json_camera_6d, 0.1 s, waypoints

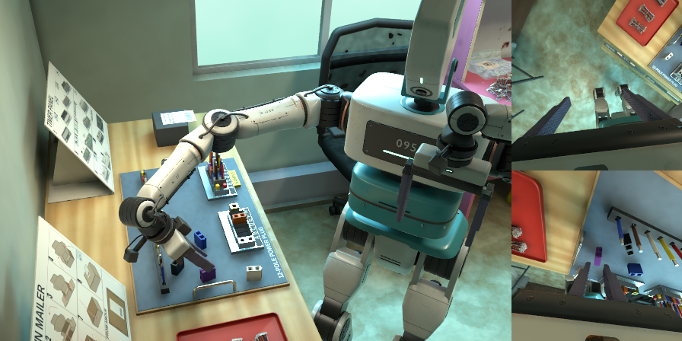R -125 220 1339, 48 51 72, -50 -51 70, 31. L 356 111 1099, -2 81 58, -86 -31 40, 128. Base. Camera 1035, 2 -81 -58
{"right": {"position": [-0.125, 0.220, 1.339], "rotation": [-0.721, 0.693, -0.016, -0.504, -0.509, 0.698], "gripper": 0.031}, "left": {"position": [0.356, 0.111, 1.099], "rotation": [-0.508, 0.492, -0.707, -0.861, -0.310, 0.403], "gripper": 0.128}, "base": [0.000, 0.000, 0.000]}

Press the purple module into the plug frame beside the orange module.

{"right": {"position": [-0.125, 0.222, 1.340], "rotation": [-0.724, 0.690, -0.010, -0.501, -0.515, 0.695], "gripper": 0.031}, "left": {"position": [0.357, 0.111, 1.099], "rotation": [-0.508, 0.492, -0.707, -0.861, -0.310, 0.403], "gripper": 0.128}, "base": [0.000, 0.000, 0.000]}
